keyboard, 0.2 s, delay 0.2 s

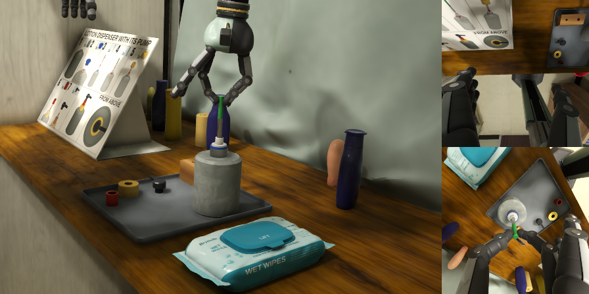R 9 154 927, -8 100 0, -100 -8 2, 4, tips 0 -12 144, 23 87 141, 0 10 146, -23 79 145. L -325 15 1197, 0 100 0, 51 0 -86, 126, tips 0 76 145, 23 -74 147, 0 -74 147, -23 -74 147. Base. Camera 389, 1 26 96, 100 -5 0

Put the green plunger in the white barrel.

R> x4
